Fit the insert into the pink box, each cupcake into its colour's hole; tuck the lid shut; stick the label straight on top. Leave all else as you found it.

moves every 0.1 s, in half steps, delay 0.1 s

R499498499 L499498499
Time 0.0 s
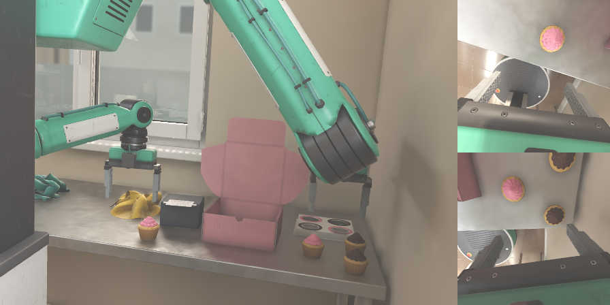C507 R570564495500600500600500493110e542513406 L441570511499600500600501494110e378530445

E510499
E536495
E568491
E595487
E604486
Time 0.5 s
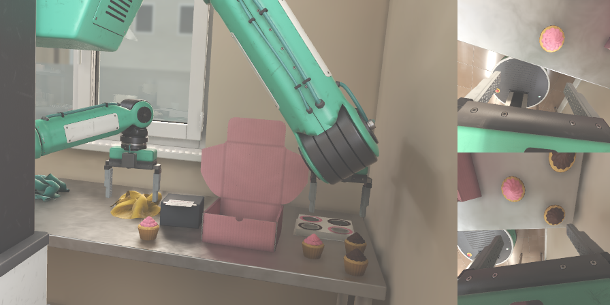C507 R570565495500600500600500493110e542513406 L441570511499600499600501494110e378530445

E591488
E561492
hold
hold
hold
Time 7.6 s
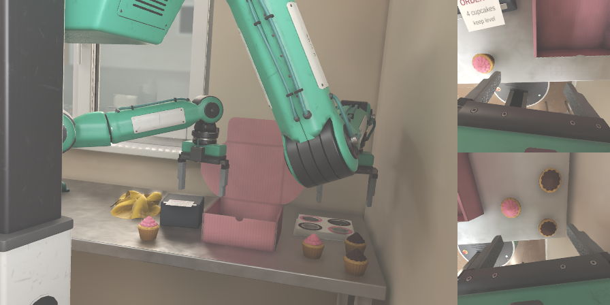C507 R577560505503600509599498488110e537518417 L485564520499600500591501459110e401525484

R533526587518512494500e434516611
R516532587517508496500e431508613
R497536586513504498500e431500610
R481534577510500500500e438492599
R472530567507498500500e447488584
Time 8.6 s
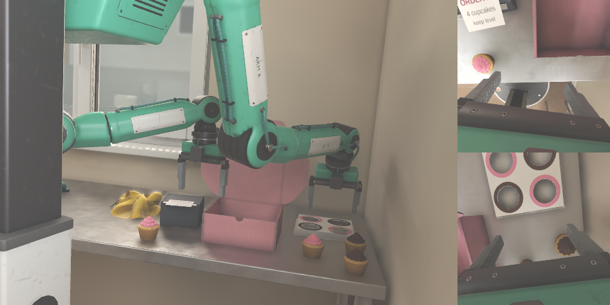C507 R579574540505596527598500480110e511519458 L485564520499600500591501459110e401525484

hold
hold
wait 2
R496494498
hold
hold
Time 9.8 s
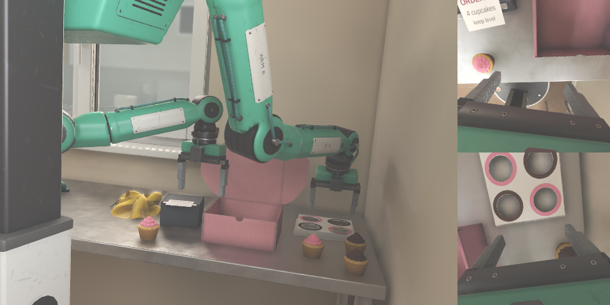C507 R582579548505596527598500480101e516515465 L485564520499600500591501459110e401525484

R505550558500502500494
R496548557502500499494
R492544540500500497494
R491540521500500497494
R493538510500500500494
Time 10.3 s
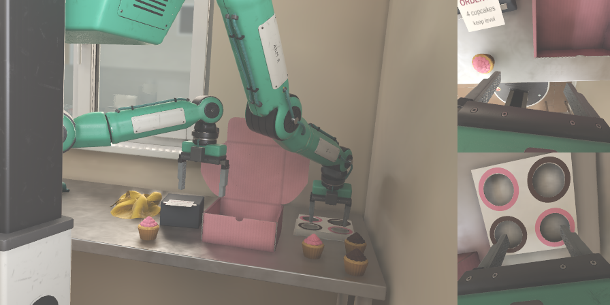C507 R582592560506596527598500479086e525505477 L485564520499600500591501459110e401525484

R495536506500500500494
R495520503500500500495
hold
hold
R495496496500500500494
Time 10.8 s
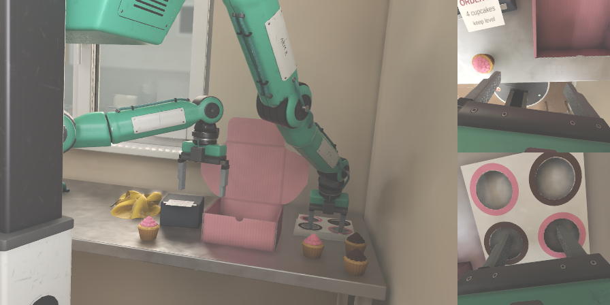C507 R581598561506596527598500479078e530500480 L485564520499600500591501459110e401525484

hold
R499496498502500499494
hold
R495496496500500500494
R496494498
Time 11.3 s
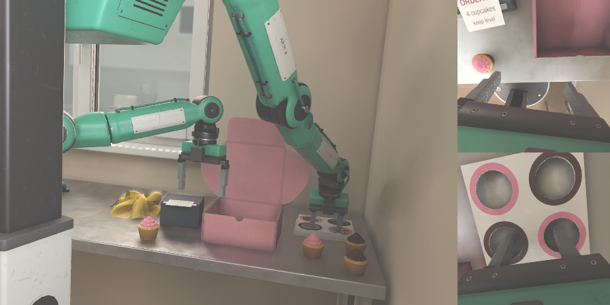C507 R581598561506596527598500479060e529500480 L485564520499600500591501459110e401525484

R496494498500500500494
hold
R498496497500500500494
R498496497
R498496497500500500494
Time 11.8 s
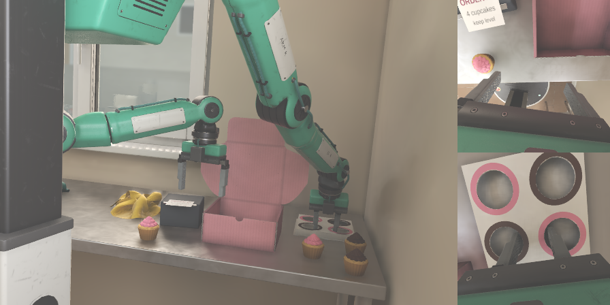C507 R582598561506596527598500479048e530500480 L485564520499600500591501459110e401525484

hold
R496494498500500500494
R496496498
R496496498500500500494
hold
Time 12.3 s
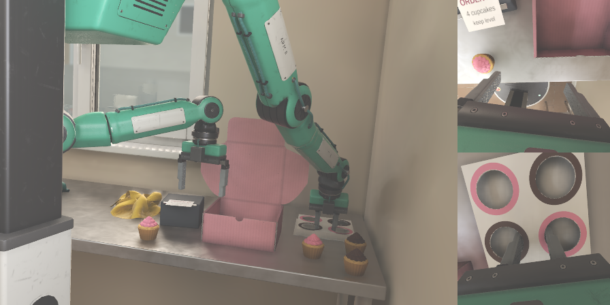C507 R581598561505596527598500480038e530500481 L485564520499600500591501459110e401525484

R498496497500500500494
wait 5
R495494496
hold
hold
hold
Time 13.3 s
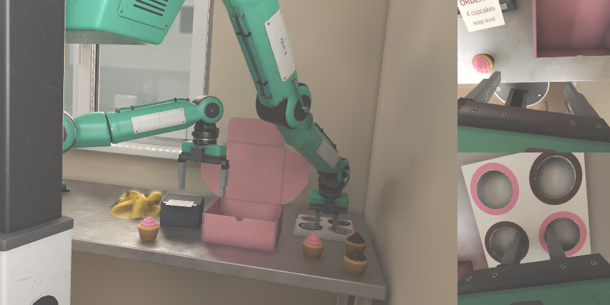C507 R581598561505596527598500480038e529500480 L485564520499600500591501459110e401525484

hold
R505456494
R512418486
R512402465
R509408444
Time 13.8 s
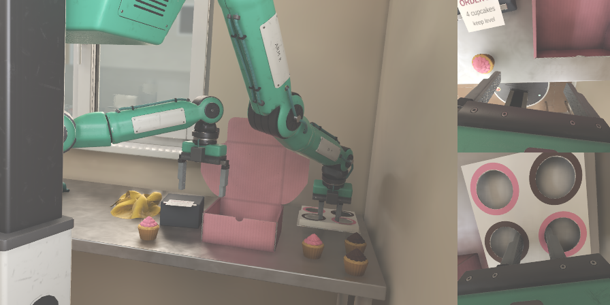C507 R584585558505596527598500479038e523508473 L485564520499600500591501459110e401525484

R502432420e457550440
R493456404e455548434
R484474391
R480480389
R471486388
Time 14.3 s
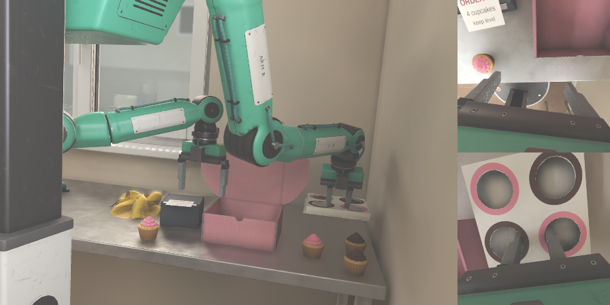C507 R582574537506596527598500480038e514519459 L485564520499600500591501460110e401525484

R462486395
R440488413500500500500
R417490436e420518447
R399494476
R391496509 L491500501502500499466
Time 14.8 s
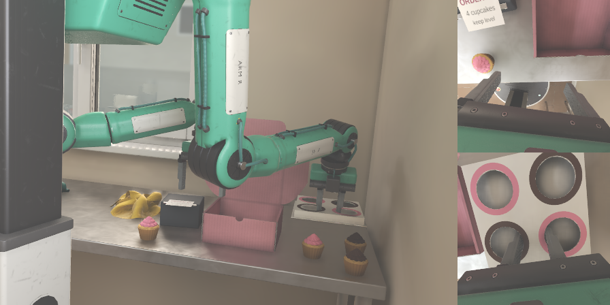C507 R568571515506596527598500479038e498526439 L485564520499600500591501460110e401525484

R391498529 L462512502509502496500
R391498534e450498484 L431522500516502491500
R390498535e472502471 L407530500521504488500
R389498530e482502468 L401530499525504487500
R393500532e490502475 L400532501525504487500
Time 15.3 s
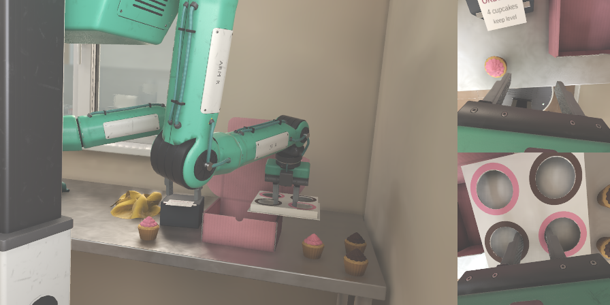C507 R540571523506596527598499479038e482527434 L471569521506599511591500458076e386528480

R395502536e497502482 L401532502523504488500
R406506533e500502490 L411530502522504489500
R421504530e488498501 L427524501519502492500
R451502518 L457514499511502495500
L484502499
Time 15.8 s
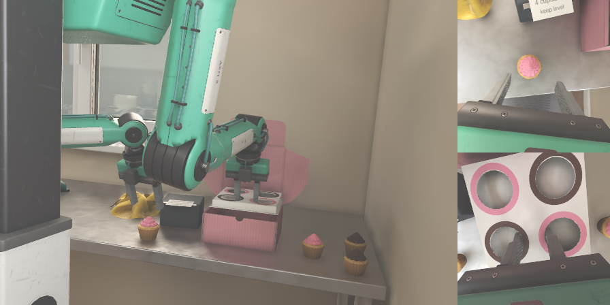C507 R515572532506596527598500479038e479527431 L448577521516594530589500454076e352524473

R499500498
hold
L500500497
hold
R500500497 L498500497
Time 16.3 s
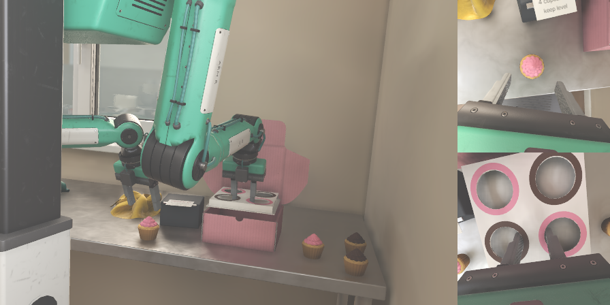C507 R515572532506596527598500479038e478527431 L448577521516594530589500454076e352524473

R503500498
L499500496
hold
hold
hold
R500504503500500500490
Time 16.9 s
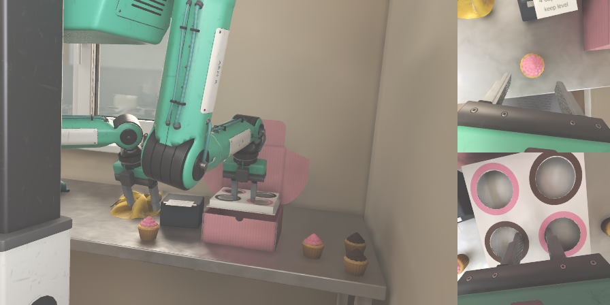C507 R516572532506596527598500479038e479527431 L448577521516594530589500454076e352524472

R501510509
R500522507500500500490
R500534503502500499490
R499546498500500500490
R500554497
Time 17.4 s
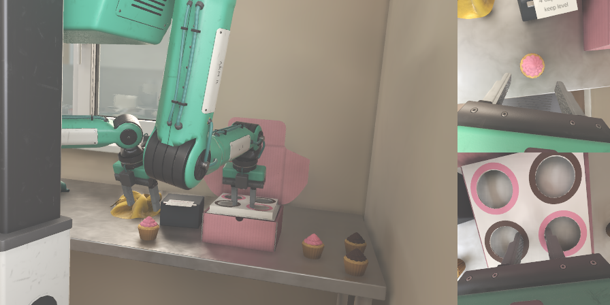C507 R516580533506596527598500480037e480527432 L448577521516594530589500454076e352524473

R500566497
R499574498
R499564498
R500548497502500499526
R500526497 L499498498
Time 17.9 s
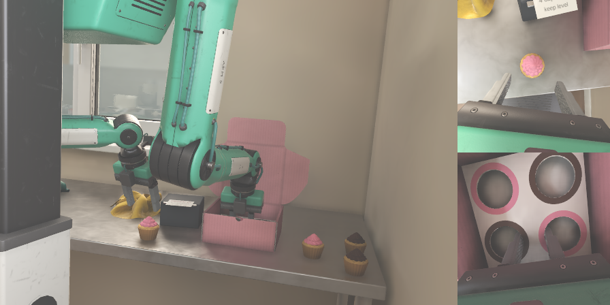C507 R516596533506596527598500479040e482527432 L448577521516594530589500454076e352524472

hold
hold
hold
hold
R499464498
R499430496
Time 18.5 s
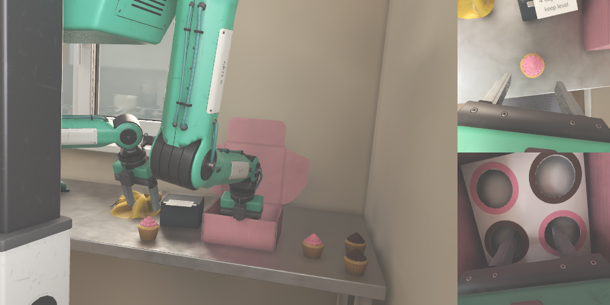C507 R516595533506596527598500479063e482527432 L447577521516594530589500454076e352524473

R498406494
R502400489500502500514 L500502500
R525408490500506500500 L503526510
R553430489500512500500 L506550523
R585460488502516499500 L509558526
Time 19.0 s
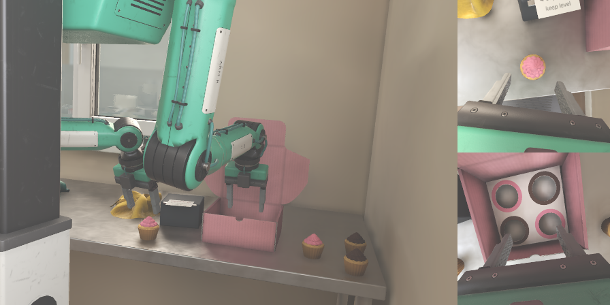C507 R521572531507596527597500475077e481527431 L448582523516594530589500454076e353525474

R606484486502520499500 L508552521
R614500480502524499500 L508548514
R614504477504524499500e539500514 L508542511502500499473
R613508476503524498500 L505526507
R610510475503522498500
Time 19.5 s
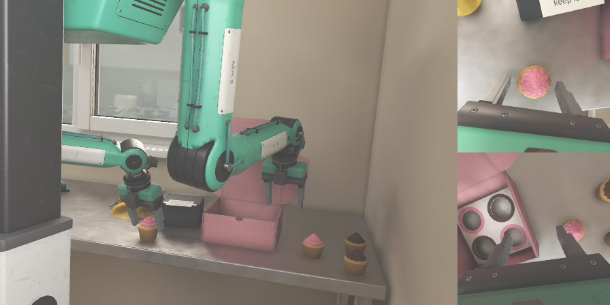C507 R549572527513595527590500457077e492527434 L450594527516594531589500454057e357525476

R610512475503522498500 L499500498
R610514475503522498500
R613514479503524498500
R609514481503524498500
R598510486502520499500
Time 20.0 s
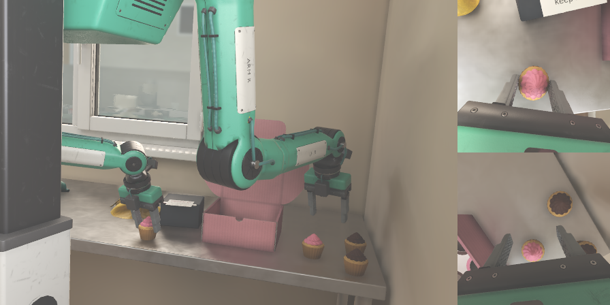C507 R576575522519594527581500441077e503527436 L450594527516594531589500454051e357525476

R583506489502516499500
R549502492500510497500
R515500497
R499498498
hold
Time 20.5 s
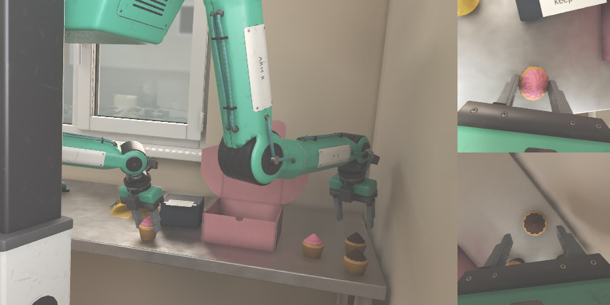C507 R590577520523594525574500433077e512525440 L450594527516594531589500454050e357525476

Le500500510
Le494498526
Le489494543
L498498501e489492550
L507472503500498500500e498496538
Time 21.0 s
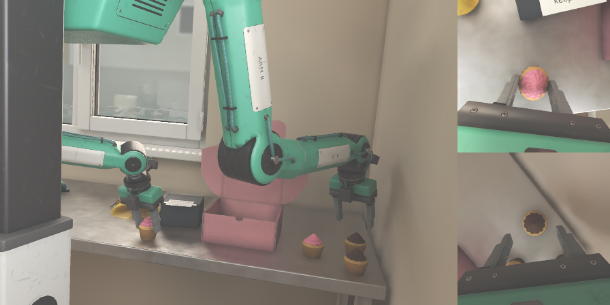C507 R590577520523594525574500433077e512525440 L450594527516594531589500454050e355524482

L521438505500496500500e514500522
L547420511500494500500e542508514
L567422521500490500500e570512519
L583430529500488500500
L587436536500488500500
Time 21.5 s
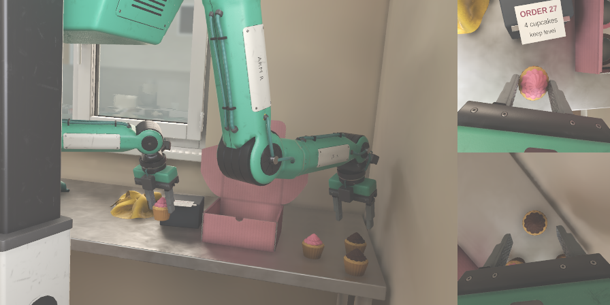C507 R590577520523594525574500433077e512525439 L463577532514594532592500461050e367526488

L590448539500488500500
L590456544500488500500
L593468547500488500500
L595476550500488500500
L597488549502488499500e608470538
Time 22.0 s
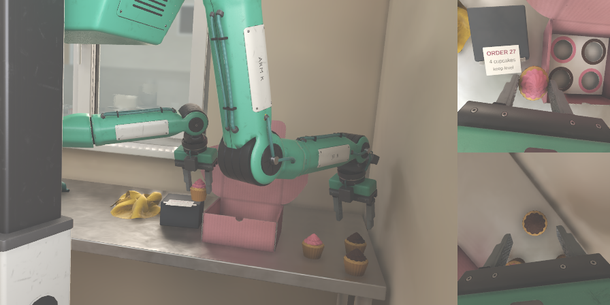C507 R590577520523594525574500433077e512525439 L487567544510594533596500471050e395524495

L597496549502490499500e607464539
L587504543502490499500e597460539
L576510537499492498500e581456548
L546508523499494498500e548466539
hold
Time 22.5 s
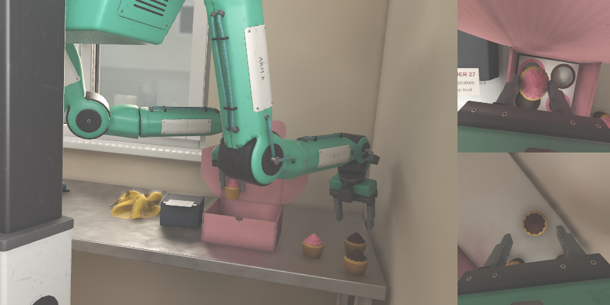C507 R590577520523594525574500433077e512525439 L509569554507594533598500479050e417515505

L497498500502500499500
hold
L497500500
L493520505
L488542511
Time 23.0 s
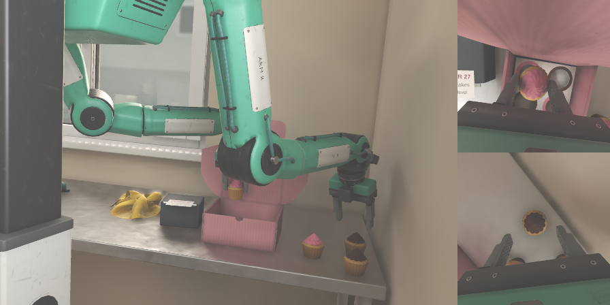C507 R590577520523594525574500433077e512525439 L509570555507594534598500479050e417514506

L487560509
L492570506
L497568500e513492508
L498560497e511486519
L497548500e513486518
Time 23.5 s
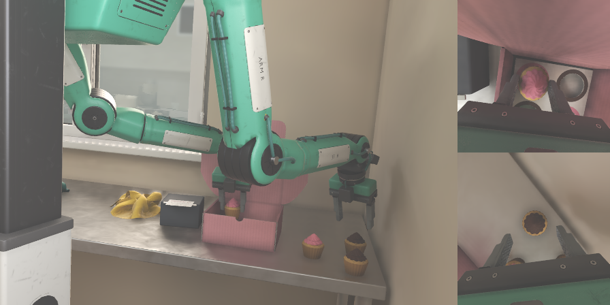C507 R590577520523594525574500433077e512525439 L507587556507594534598500479050e418513507

L497540500499500498513
L497524500
hold
hold
hold
hold
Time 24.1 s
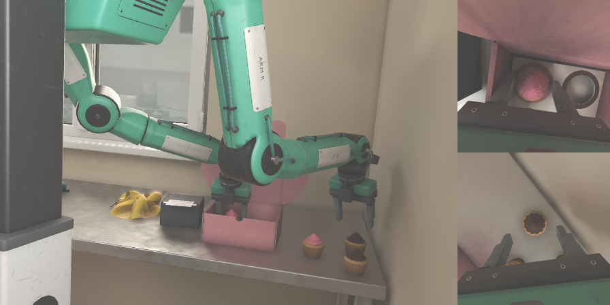C507 R590577520523594525574500433077e512525439 L507593556507594533598500479063e420512508

hold
hold
L497496500
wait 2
R502524503 L498460497
R510550507 L497422495500502500477
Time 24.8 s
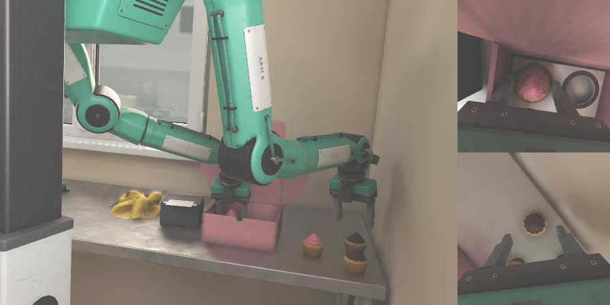C507 R590577520523594525574500433077e512525439 L507593556507594533598500479063e420512508

R511558509 L491398491500504500500
R510548510 L485400486500508500500
R507544510 L473412483501520502500
R507538510500500500473 L463432482501530502500e440510523
R503522505 L455448485500536500500
